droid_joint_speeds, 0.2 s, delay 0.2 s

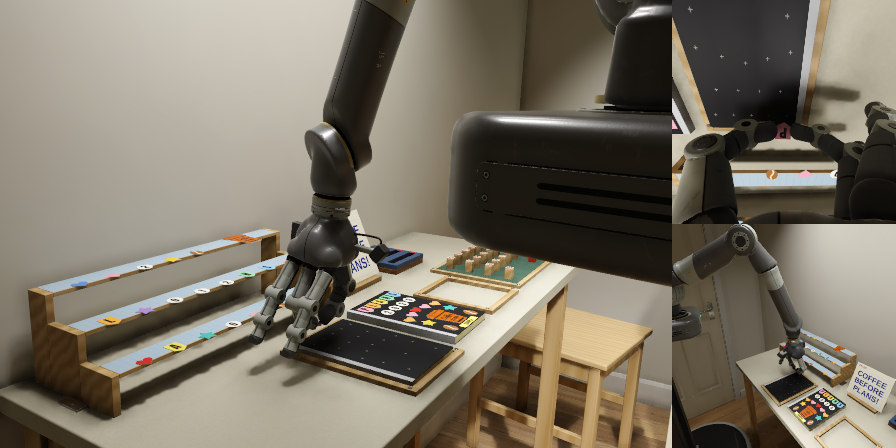R joints 26 57 9 102 -15 21 -117, 579 -154 48, 8 5 -100, -17 98 4, 14, tips 0 -20 158, 30 110 168, 0 17 160, -30 110 168. Torso joints 910. Base. Camera -62 492 399, 67 -71 -21, -73 -69 2

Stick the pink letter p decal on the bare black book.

[-0.02, 0.08, -0.02, -0.06, 0.00, -0.03, 0.02, 1.00, 0.000, 0.000, 0.000, 0.000, 0.000, 0.000, 0.000, 0.000, 0.000, 0.000, 0.000, 0.000, 0.000, 0.000, 0.000, 0.00]
